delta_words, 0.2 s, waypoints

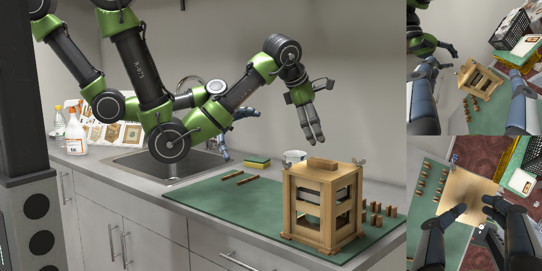R 273 279 1099, 27 93 -26, -38 -15 -91, 26, tips 0 -22 145, 12 21 147, -12 21 147. L 87 295 1235, 42 14 -90, -56 82 -14, 126, tips 0 75 145, 12 -74 147, -12 -74 147. Base. Camera 559, -1 23 97, 100 5 0

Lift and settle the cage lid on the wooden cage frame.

R left 8 up 6 near 1 tipnear 11 ccw 18 tipright 8 open 2t500499500i500501500m500501500 L right 0i500500500m500500500 B500500500
